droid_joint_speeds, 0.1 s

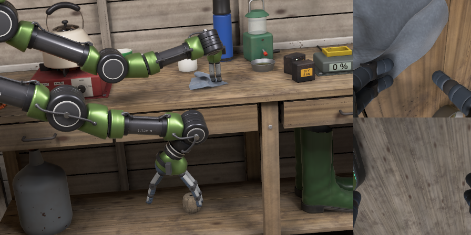R joints -22 57 22 15 -115 24, 625 27 667, 0 0 -100, 100 0 0, 126, tips 0 -75 146, 12 74 147, -12 74 147. L joints 25 54 48 -65 -73 -109, 685 674 851, -1 50 -87, -2 87 50, 48, tips 0 34 145, 12 -31 146, -12 -31 146. Torso joints 430. Camera 959 -1415 1476, -19 92 -35, 98 18 -8

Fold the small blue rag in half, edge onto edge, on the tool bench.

[0.00, 0.00, -0.01, 0.00, 0.00, 0.00, 0.00, 0.000, 0.000, 0.000, 0.000, 0.000, 0.000, 0.000, 0.000, 0.000, 0.00, -0.02, 0.05, 0.12, 0.26, -0.17, 0.58, 0.000, 0.000, 0.000, 0.000, 0.000, 0.000, 0.000, -0.012, 0.001, 0.000]
